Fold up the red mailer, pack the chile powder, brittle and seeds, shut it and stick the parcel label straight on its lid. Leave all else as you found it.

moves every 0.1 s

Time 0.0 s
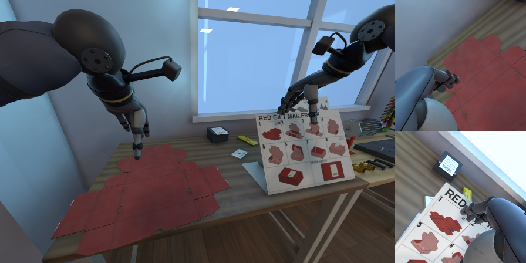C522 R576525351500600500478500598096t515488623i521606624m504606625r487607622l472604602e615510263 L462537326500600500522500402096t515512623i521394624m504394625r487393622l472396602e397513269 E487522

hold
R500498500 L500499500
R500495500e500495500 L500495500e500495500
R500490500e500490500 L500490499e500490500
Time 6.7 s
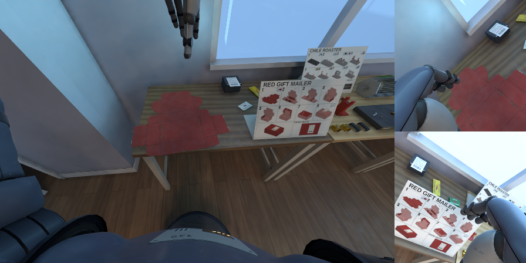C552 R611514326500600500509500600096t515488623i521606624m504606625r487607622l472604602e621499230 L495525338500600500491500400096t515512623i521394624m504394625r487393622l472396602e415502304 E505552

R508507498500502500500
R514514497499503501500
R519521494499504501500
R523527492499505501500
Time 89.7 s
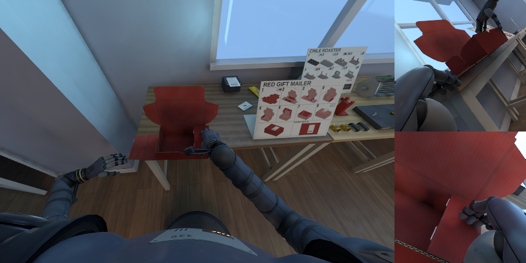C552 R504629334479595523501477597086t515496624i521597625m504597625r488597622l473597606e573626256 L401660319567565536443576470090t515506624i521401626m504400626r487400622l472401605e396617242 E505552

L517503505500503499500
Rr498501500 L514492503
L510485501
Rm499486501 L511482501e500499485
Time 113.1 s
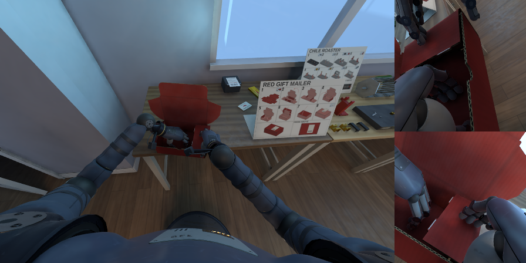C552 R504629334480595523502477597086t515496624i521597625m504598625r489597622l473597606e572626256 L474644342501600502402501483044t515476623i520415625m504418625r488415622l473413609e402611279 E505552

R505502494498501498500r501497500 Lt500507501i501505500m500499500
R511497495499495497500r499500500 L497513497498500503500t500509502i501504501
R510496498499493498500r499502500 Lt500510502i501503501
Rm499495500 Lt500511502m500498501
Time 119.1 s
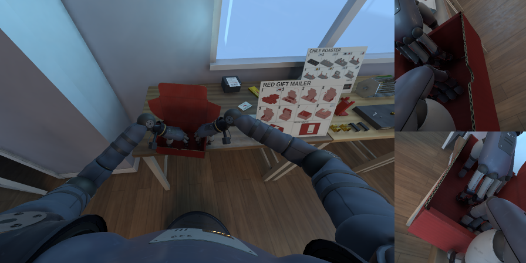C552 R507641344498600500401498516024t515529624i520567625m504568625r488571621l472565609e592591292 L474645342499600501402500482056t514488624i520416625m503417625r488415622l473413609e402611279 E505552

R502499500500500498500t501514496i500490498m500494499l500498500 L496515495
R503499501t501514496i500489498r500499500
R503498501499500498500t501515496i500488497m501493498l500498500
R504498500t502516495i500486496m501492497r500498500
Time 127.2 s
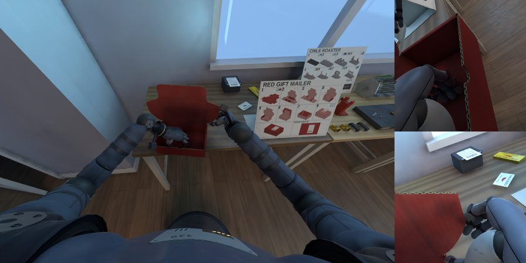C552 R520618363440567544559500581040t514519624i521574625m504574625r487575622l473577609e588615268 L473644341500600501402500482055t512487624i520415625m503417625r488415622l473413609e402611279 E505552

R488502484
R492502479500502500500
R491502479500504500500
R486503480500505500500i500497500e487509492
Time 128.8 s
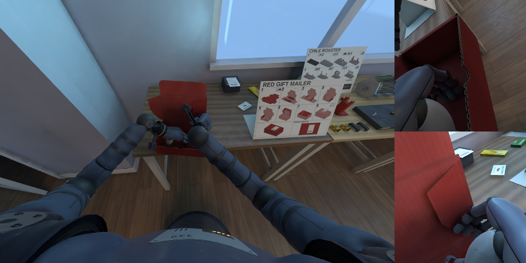C552 R495618364454567558578499563037t514519624i521568625m504574625r487575622l473577609e556620274 L473645342500600501402500482055t512487624i520416625m503417625r488415622l473413609e402611279 E505552

R499503511i500506501
R499503507i501507501
R499503505i501508501
Ri501510501
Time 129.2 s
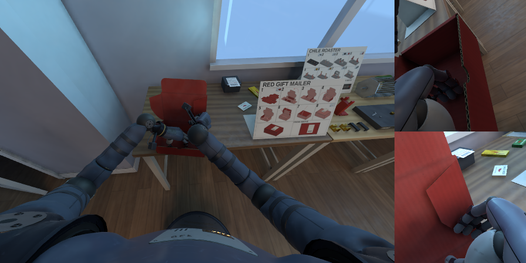C552 R495618365454567558578499563037t514519624i521568624m504574625r487575622l473577609e555619275 L473645342500600502402500482055t512487624i520416625m503417625r488415622l473413609e402611279 E505552

Ri501510501
Ri501511502
Ri501512502
Ri501512502
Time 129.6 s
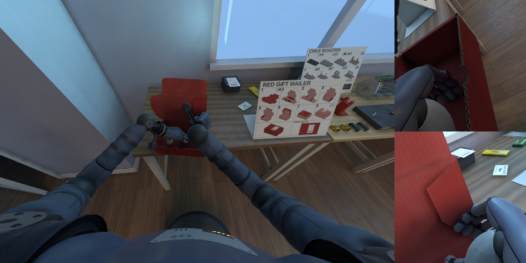C552 R495618365453567558578499563039t514519624i521571625m504574625r487575622l473577609e555619275 L473645342500600502402500482055t512487624i520415625m503417625r488415622l473413609e402611279 E505552

R501503504499500500500i501512501
R502502502t501496500i501517500m500505500r500504500l500505500
R504500492500499500500t501490500i501525499m500510500r500510500l500510500
R507498480499497499500i501525499
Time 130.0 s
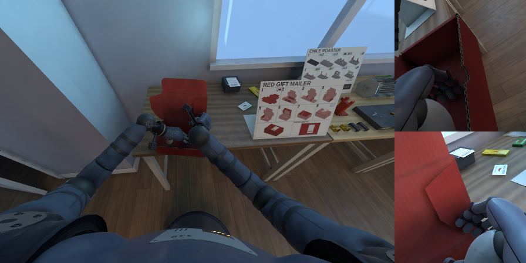C552 R496617362453567558577500564055t515513624i522585625m504581625r487581622l472584609e556620274 L473645341500600501402500482055t512487624i520415625m503417625r488415622l473413609e402611279 E505552

R509496468496495496500i501520498e517505489
R510493461493493493500e518503492 L497513498
R508493462490491490500i500503499e512500498 L496504500498503502500
R505495468489490488500i499492501e506498504 L495492504498507502500
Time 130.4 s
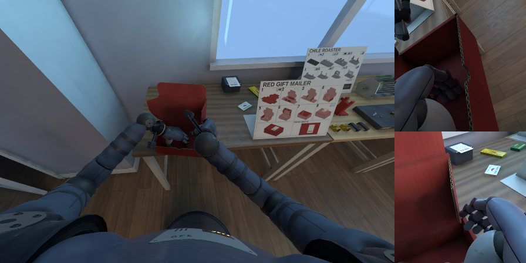C552 R499615345455577545570499572068t515509624i522599623m504584625r487585622l473587609e562621270 L473644341499600500401499485057t514489624i520416625m503416625r488415622l473413609e402610279 E505552

R503496476490489488500i499487502e505495508 L495474510499510501500m501500500
R501498483493487489500i499487502 L495458514500511500500t501502500i501500500
R499501491496484490500 L494452515500510500500i500499500m500499500
R497504497498483491500i500496500 L490455514499507499500
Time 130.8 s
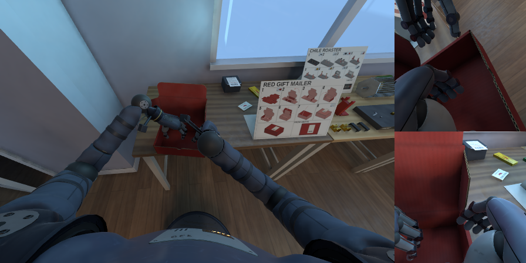C552 R499615339461587529553495585061t515509624i521585626m504584625r487585622l473587609e565619273 L470627347499600500400499500059t515490624i521416625m504416625r488415622l473413609e403604289 E505552

R495505501499483493500 L477468512497495497500
R494505502500482493500 L465481508495484494500
R493504501501482493500 L459489505495478493500
R494505501501483493500e515491508 L460493504495476493500
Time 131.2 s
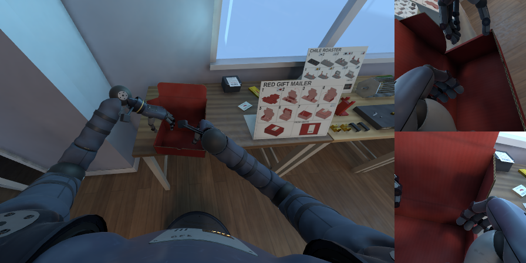C552 R497617339464591520529491595060t515509624i521584625m504584625r487585622l473587609e571616276 L456619350508600494403506476060t515491624i521416625m504416625r488415622l473413609e396600286 E505552

R495505502500483493500 L461495503495476493500
R496505502500482493500 L461495504495476494500
R495504502500482494500 L460495504495476494500
R494504502500483494500 L461495503495476493500
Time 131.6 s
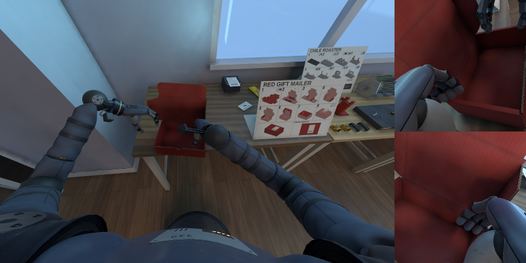C552 R495619340470595511502489599060t515509624i521584625m504584625r487585622l473587609e576612279 L439616352521598492419513443060t515491624i521416625m504416625r488415622l473413609e386599275 E505552

R494504501500483493500 L464496504494476493500
R494505501501483493500 L470497506494476492500
R494505502501483493500 L481500510495477491500
R494505502500482493500 L492503513495478489500e506511490
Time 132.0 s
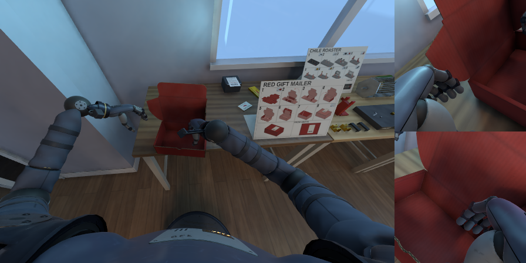C552 R493621340478598505475490596060t515509624i521584625m504584625r487585622l473587609e578608284 L429615355536593494446516417060t515491624i521416625m504416625r488415622l473413609e381598266 E505552

R494504502500482493500 L497505515495478488500e510514493
R494505502500483494500 L499505515495478488500
R494505501500483494500 L499505515496478489500
R494504501500483493500 L499505515496478489500
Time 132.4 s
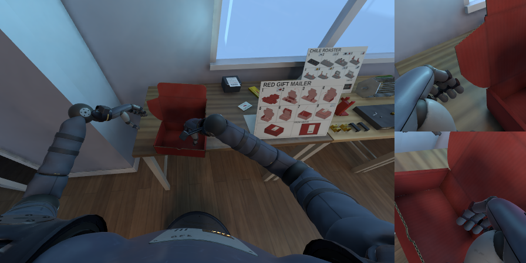C552 R490624341488599500450494586060t515509624i521584625m504584625r487585622l473587609e579603288 L429617362553585503479516404060t515491624i521416625m504415625r488415622l473413609e385604263 E505552

R494504501501483493500 L499505514495478488500
R494506501501483494500 L500505514495478488500
R494512501500483494500 L500505514496477488500
R494521501500484494500 L500505514496477488500
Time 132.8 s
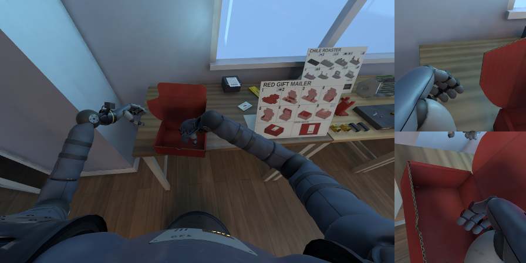C552 R488628341498600499429500571060t515509624i521584625m504584625r487585622l473587609e578599292 L429619369564575517515510402060t515491624i521416625m504415625r488415622l473413609e391610261 E505552

R496533501500490496500e498502500 L502505514495478488500
R499541500500496498500 L508504512495480489500
R501538499 L523503505497486493500
R501528499 L536501498499493497500
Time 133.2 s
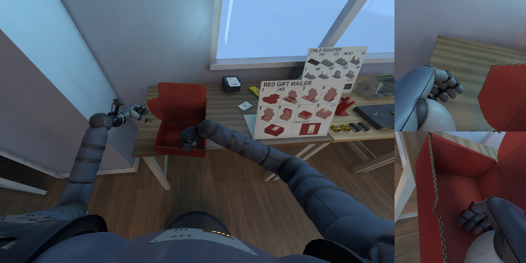C552 R487643341502600499425502566060t515509624i521584625m504584625r487585622l473587609e577601291 L436620373568567529539500408060t515491624i521416625m504415625r488415622l473413609e400617261 E505552

R500519500 L534500495500497499500
R501514499 L525500494
R501514499 L514500489
Ri500502501m501502501 L506499483499499500500
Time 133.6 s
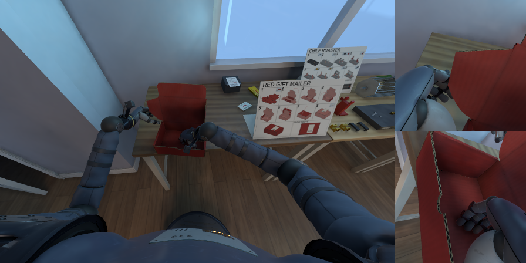C552 R487644342500600500425500566059t515508624i521582625m504582624r487585622l473587609e576603290 L445619369568567531541501409060t515491624i521416625m504415625r488415622l473413609e406621261 E505552

R502514499i500503501m501503501 L502498478499497500500
Rt500502501i500504501m501504501 L503498477500496500500
Ri500505501m500504501 L507499479500496500500
Rm500504501 L512500481500495500500i501502500
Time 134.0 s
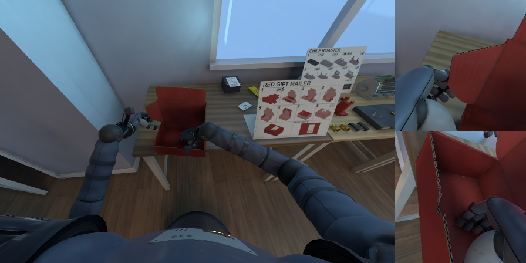C552 R487644342499600500425499566059t515508625i521582625m504583625r487585622l473587609e577603290 L447618359566567535547500412062t515491624i521412625m503414625r488415622l473413609e408623252 E505552

Rt500502500i500506500m500504501 L519499485500493500500
L524498490500491500500i501506501m501502500
Rt500503500i501507500m500504501 L526498496500492499500i501507501m501502500
Ri501507500 L527499501499493500500i501508501m500501500
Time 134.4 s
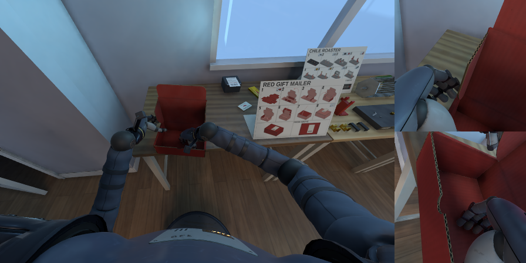C552 R487644342500600500425499566060t515509624i521582625m504585625r487585622l473587609e576603290 L456617355561567543558500419061t515491624i521413626m504416625r488415622l473413609e420628248 E505552

Ri501507500 L526500508499495500500i501508500e521504511
Ri501508500 L525500513500497500500e508500516
L522502517500498500500i501507499e500498520
L518503520500499500500e498497522
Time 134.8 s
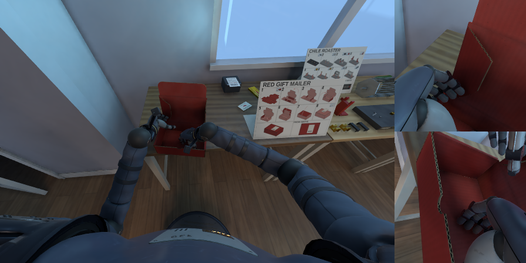C552 R487644342500600500425500566061t515509624i521586625m504585625r487585622l473587609e576603291 L465617360558567547563500422057t515491624i521420625m504416625r488415622l473413609e426629254 E505552

L512505520e500497519
Ri500503500 L507505518i501499500e503498514
Rt501503500i500502500 L504504514i501497501e504499510
L503503511i500496501e503499507
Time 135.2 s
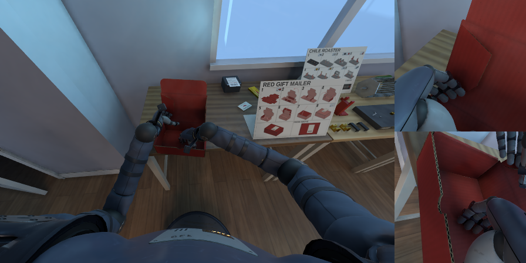C552 R487644342500600500425500566062t515509624i521587625m504585625r487585622l473587609e576603291 L468618366558567547563501422056t515491624i521422625m504416625r488415622l473413609e426628260 E505552

Ri500501500m499503502 L502503507i500494501e501499504
Ri500500501 L501503505i500494501
Ri500499500m500502502 Li501493501
Rm500502502 L500503502i501492500
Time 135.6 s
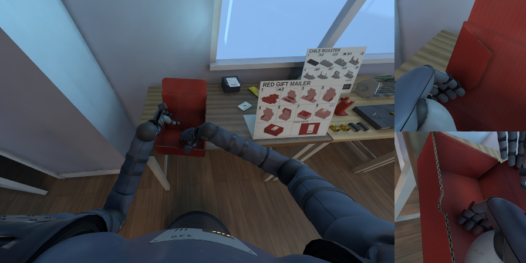C552 R487644343500600501425499566062t515509624i521587626m504585625r487585622l473587609e576603291 L468618366558566547563501422057t515491624i521421626m504416625r488415622l473413609e427628261 E505552

Ri500502500m500501501 L495501493499502500500i501491500
Rt501508500i500498500m500498500 L491499485499503500500i501491500
Rt501512500i500496500m500497500 L492499489i500492500
hold
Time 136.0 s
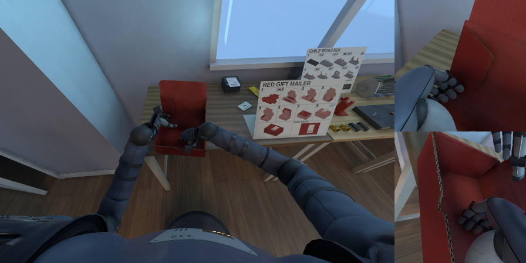C552 R487644342500600501425500566062t515509624i521587625m504585625r487585622l473587609e576603291 L466617361559567546561500421061t515491624i521413626m504416625r488415622l473413609e423628257 E505552

hold
Rt501510500 Li500498499
Rt501509500i500497500 L500502502
Rm500498500 L494500491498502502500i500499499
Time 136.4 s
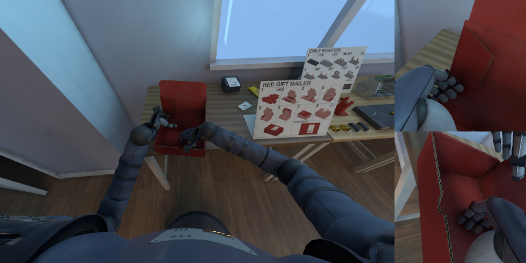C552 R487644342500600500425500566062t515509624i521587625m504584625r487585622l473587609e576603291 L466617361559567545560500420061t515491624i521413625m504416625r488415622l473413609e423628257 E505552

Rt501508500 L486495473496505506500
L483492465494508510500i500501500e467491490
L485492467492509513500e468488500
Rt501507500 L490489478493508515500i500503501e475488513
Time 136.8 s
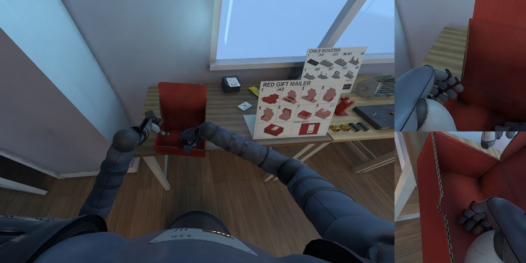C552 R487644342500600500425500566062t515509624i521587625m504584625r487585622l473587609e576603291 L459614346552579533552502414061t515491624i521413625m504416625r488415622l473413609e412625253 E505552

Ri500498501 L496483491497508516500i500503501
L502477505502509516500
L506473515507509515500
L509471521510508515500
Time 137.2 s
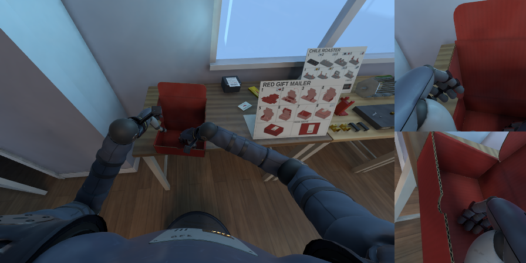C552 R487644342500600500424500566061t515509624i521587626m504583625r487585622l473587609e576603290 L459604348536587533539518410059t515491624i521416626m504416625r488415622l473413609e407620266 E505552

Rt501508500i500497500 L509470523511508514500
L509470524510508513500
L510470523510508513500m500499500
L510471523511508513500
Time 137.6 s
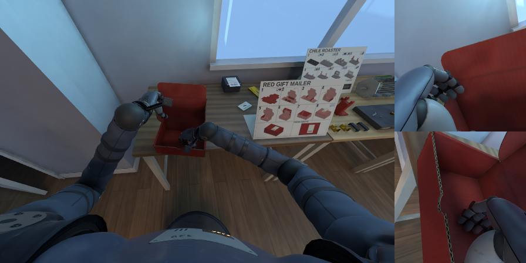C552 R487644342500600500425500566061t515509624i521588625m504583625r487585622l473587609e576603290 L463590358522587543522539411059t515491624i521416626m504416625r488415622l473413609e408613280 E505552

Rt501507500 L509471523511508513500
Rt500506500i500498500 L509471523511508513500
Rt500505500 L509471523511508513500
L509473522510508513500
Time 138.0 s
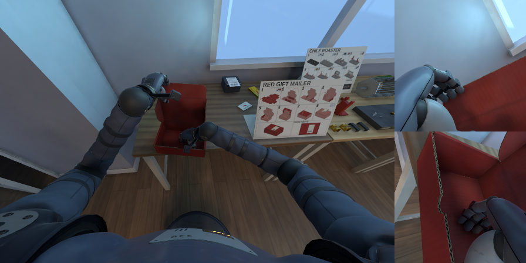C552 R487644342500600500425500566061t515509624i521588625m504583624r487585622l473587609e576603290 L467577367511582555502556417060t515491624i521416626m504415625r488415622l473413609e408606292 E505552

Rt500504500m500501500 L508476520509507512500e497481518
Rt500503500i500499500m500501501 L505483514507505508500
hold
L500500503
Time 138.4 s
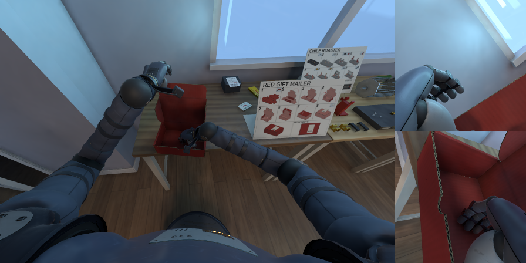C552 R487644342500600500425500566061t515509624i521587625m504583624r487585622l473587609e576603290 L469571371506579561491562422060t515491624i521416626m504415625r488415622l473413609e407600297 E505552

hold
Rt500502501i500500501
hold
Rt500502500
Rt501504500i500499500
Rt501509499i500496500m500499500 L499502502
Rt501511499i500495500
Rt501510500i500496500
Rt501507500m500500501 L500502503
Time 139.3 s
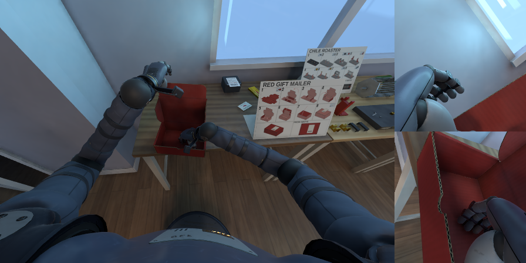C552 R487644342500600500425500566060t515510624i521587625m504582625r487585622l473587609e576603290 L469571371507579561491562422060t515491624i521416626m504415625r488415622l473413609e407600297 E505552

Rt500504500i500498500 L500503504t500496500i500504500m500504500r500504500l500504500
Rt500503500m500501500 L500508508t500494500i500502500m500502500
Rt500502500 L500514510t501480498i500509499m500505499
Ri500499500 L500523507t500495500i500503500m500502500
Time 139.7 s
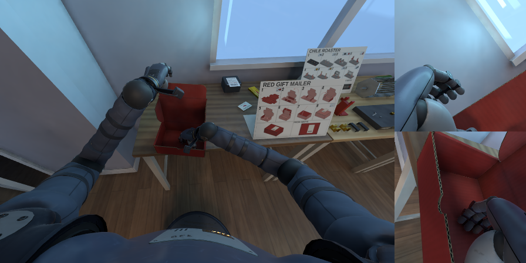C552 R487644342500600500425500566060t515510624i521587625m504582624r487585622l473587609e576603290 L469574373507579561491562422049t515484624i521419626m504418625r488419622l473417609e407601296 E505552

Rm500501501 L500529502t501485497i500510499m500506499
Rt500501501 L499528500t499510500i500497500m500500501
L499523502t499509501m500499500
L501516512502499500500
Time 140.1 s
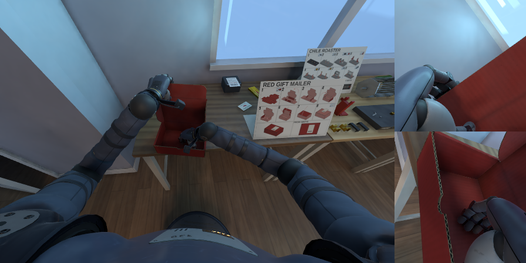C552 R487644342500600500425500566060t515510624i521587625m504582624r487585622l473587609e576603291 L469583373507579561491562422040t516478623i521424625m504422625r488419622l473417609e406606289 E505552

L502512523505499499500
Rm500502501 L503511529506500499500e504503501
L503512531507500499500e505502502
L502514531507500499500e508505500
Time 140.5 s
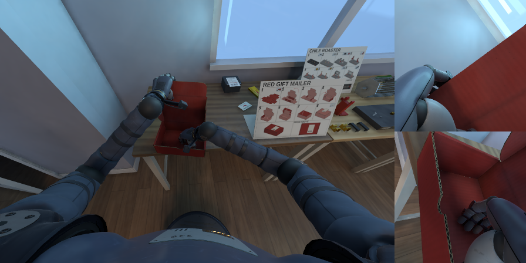C552 R487644342500600500425500566060t515510624i521587625m504582625r487585622l473587609e576603291 L470588384507573568493568427052t515487625i521420625m504420625r488419622l473416609e408608289 E505552

L502519530507500499500
L502523529507500500500
L502528528507500500500l501503500
L503532525506499499500l501504501
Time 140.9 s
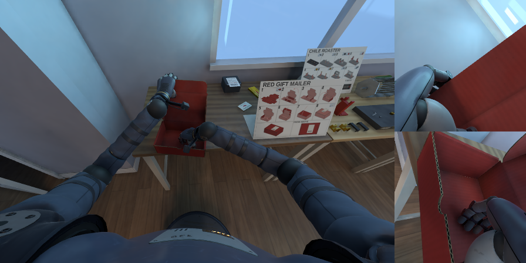C552 R487644343500600500425500566060t515510625i521587625m504583625r487585622l473587609e576603291 L471594396508566575492575434050t516484624i521419625m504420625r488419622l472415609e413610290 E505552

L502535520504499499500l501504501
L502536514t500505499l501504501
Rt500502500 L501537508t500507500l502505501
L500534501t500509500l502505500e509512486
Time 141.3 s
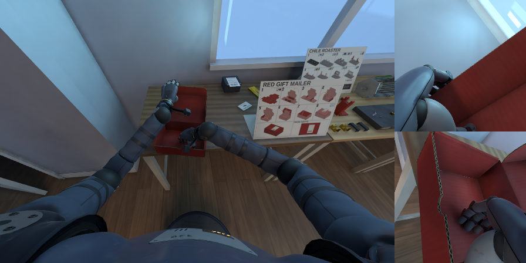C552 R487644342500600500425500566060t515510625i521587625m504582625r487585622l473587609e576603291 L472607402508563577493577437046t515481623i521419625m504420625r488419622l472416609e419615287 E505552

L499529494t500510501
L499521491t500511500
Rt500501500 L499514491
L500509495t499512500
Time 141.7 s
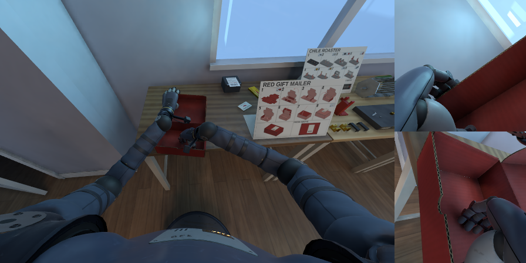C552 R487644342500600500425500566060t515510624i521587625m504582625r487585622l473587609e576603291 L471614398509563577493577437049t516484623i521419625m504420625r488419622l473418609e420618281 E505552

L500503500t499511501
L500493505t499511501
L500481505l501502501
L499467499501499500500
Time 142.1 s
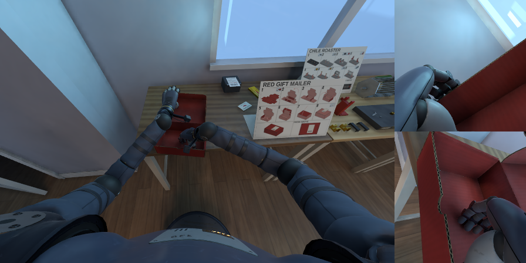C552 R486644342500600500425500566060t515510624i521587625m504582625r487585622l473587609e576603291 L471610399508563577493577437058t515493624i521419625m504420625r488419622l473418609e419617283 E505552

L498459491502500500500t500492500i500503500m500501500l500500501e485489508
L498455482502500500500t501478498i500508499m500504499l499500500e482489505
L496456476t502465494i499515498m500508499e482490503
L491458473t503466492i499515498m500508499l500499500e479489502
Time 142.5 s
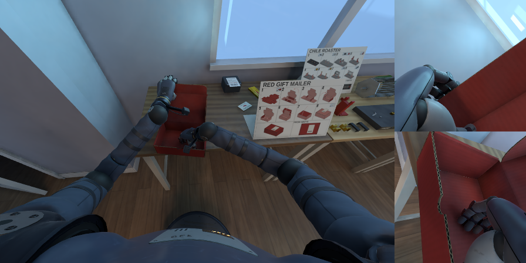C552 R487644342500600500425500566060t515509624i521587625m504582625r487585622l473587609e576603290 L470591391508561579493579439035t515475623i521427624m504423624r488419622l472418610e412613285 E505552

L483463474497500500500t500511501i500493501m500496501l500499500
L470474481494500500500i501487502
R503513499 L459485490493500500500
R503509499 L452496502493500501500t499511501
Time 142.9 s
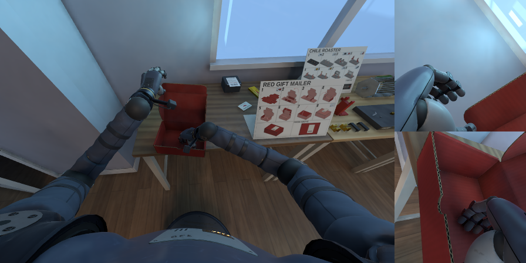C552 R487644342500600500425500566060t515510624i521587625m504582624r487585622l473587609e576603291 L459579382508566575493575434047t516483624i521421626m504420625r488419622l473417610e399605284 E505552

R502503500 L449505510493500501500
R501496503499504499500 L448508514494500500500e463473484
R499491505499508499500i500499500 L451506513494501501500
R495491506500513500500t500499500i500497500m500501500 L461500511491505503500
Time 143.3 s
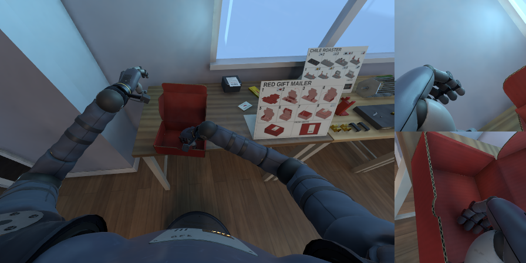C552 R487643342501600499427501569060t515511624i521587625m504584625r487585622l473587609e575602290 L440581385507572569492569428052t515487624i521420626m504420625r488419622l473417610e383593277 E505552

R493496506501515500500i500498500 L473495509489508503500
R496500504500510500500 L487495506493505502500
R499500502500504500500 L497498502
hold
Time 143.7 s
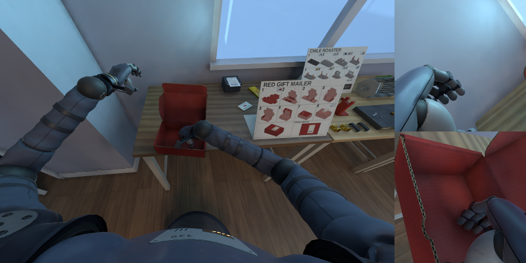C552 R485642344501600499440501580060t515510624i521585625m504584625r487585622l473587609e572604290 L430581388509580559484560422052t515487624i521420626m504419625r488419622l473417610e377583278 E505552

hold
hold
R497500502500507500500 L499494502495505502500
R495500505500514500500 L498487505490510504500
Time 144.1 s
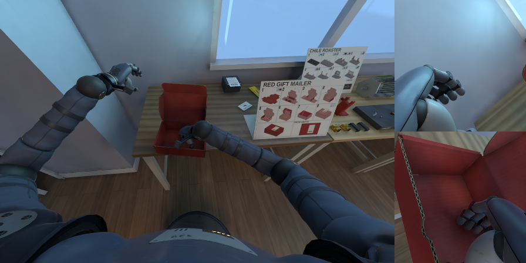C552 R485641345501600499443501582060t515510624i521585625m504584625r487585622l473587609e570604290 L430580388510582557481558420052t515487624i521420626m504419625r488419622l473417610e376581280 E505552

R493500506500517500500 L496484506488511505500
R493501507501518500500 L497486506487512505500
R493500507501518500500 L498487507487512505500
R493500508500518500500 L499487507487513505500
